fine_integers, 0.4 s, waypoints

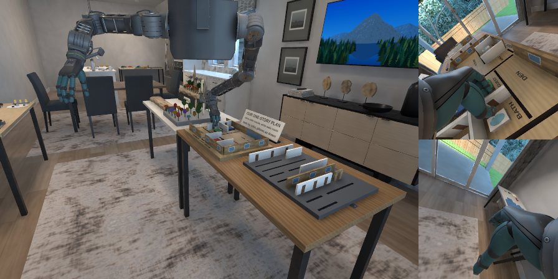R 391 -471 1207, 0 0 -100, 100 -1 0, 96, tips 15 -12 123, 21 106 124, 4 106 125, -13 107 122. L -295 77 883, 0 -1 -100, -93 -38 0, 35, tips 15 -22 124, 24 -71 125, 6 -71 125, -10 -41 64. Base. Camera 1227 17 1366, -93 2 -37, 1 100 2
39092,-47127,120676,-22288,-22138,-22,9600,1496,-1205,12306,2110,10566,12424,396,10633,12532,-1254,10669,12162,-29478,7666,88332,25991,-17466,142,3474,1464,-2153,12402,2407,-7112,12524,607,-7141,12521,-981,-4079,6403,0,0,0

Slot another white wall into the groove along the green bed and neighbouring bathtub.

39076,-47151,120681,-22288,-22138,-21,9600,1492,-1200,12307,2112,10562,12425,393,10631,12533,-1256,10666,12164,-29478,7661,89937,25987,-17464,138,3371,1458,-2270,12412,2404,-7126,12522,602,-7225,12515,-994,-3994,6628,-7,11,-4
